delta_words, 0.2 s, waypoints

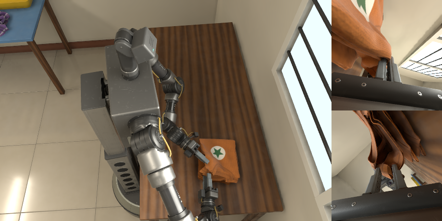R 149 1332 434, 5 13 99, -46 88 -9, 26. L 148 1302 506, 73 18 -66, 13 -98 -12, 5. Base. Camera 1427, -4 85 53, 100 4 0

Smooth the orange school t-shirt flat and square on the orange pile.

R right 1 away 10 tipaway 1 cw 2 tipleft 1 L right 0 tipaway 0 open 1 B500500500
